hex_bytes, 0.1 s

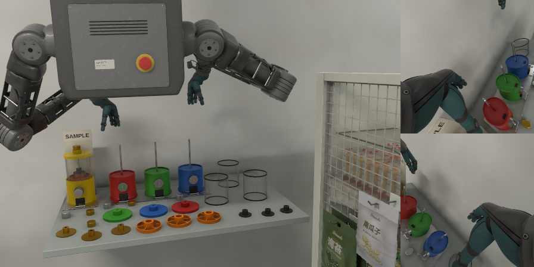R -24 156 1570, 4 100 -3, -45 5 89, 96, tips 15 -12 123, 21 106 124, 4 106 125, -13 107 122. L -394 240 1510, 0 100 0, -29 0 -96, 96, tips 15 12 123, 21 -106 124, 4 -106 125, -13 -107 122. Base. Camera 572, -1 19 98, 100 3 0

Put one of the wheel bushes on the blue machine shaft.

8D685B8A27F48077C7000800800800800800800800800800800800800800800800800800800000800800800800800800800800800800800800800800800
